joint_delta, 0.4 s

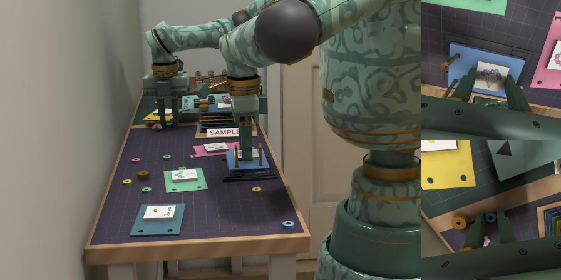R joints 46 44 -49 96 94 -114 1, 473 -284 14, -1 0 -100, -97 26 1, 21. L joints 80 25 -102 116 96 -96 -64, 351 64 34, 0 1 -100, -14 -99 -1, 48. Torso joints 320. Base. Camera 589 1147 406, -15 -94 -30, -98 17 -5

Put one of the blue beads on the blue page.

R503501499501505496503491 L498502499501497501499511 B500500500
